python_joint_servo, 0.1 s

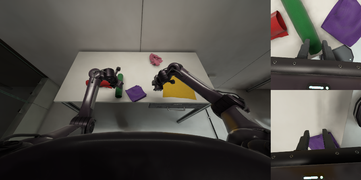R joints 46 35 -57 82 -68 -38 23, 552 -158 996, 26 9 -96, -97 -1 -26, 32. L joints 23 5 -5 78 -76 -76 51, 554 136 999, 22 -13 -97, -50 -87 1, 31. Torso joints 945. Base. Head 0 58. Camera 126 2 1641, 53 0 -85, 0 -100 0
right.servo_j([0.801, 0.617, -1.003, 1.438, -1.192, -0.664, 0.403])
right.gripper.move(0.032)
left.servo_j([0.399, 0.092, -0.084, 1.357, -1.325, -1.325, 0.883])
left.gripper.move(0.031)
torso.move(0.945)
base.move(0.000, 0.000, 0.000)
head.move(0.000, 1.013)

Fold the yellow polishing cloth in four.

right.servo_j([0.800, 0.619, -1.002, 1.435, -1.189, -0.660, 0.398])
left.servo_j([0.401, 0.091, -0.089, 1.354, -1.320, -1.327, 0.882])
base.move(0.002, -0.015, 0.009)
head.move(0.000, 1.012)
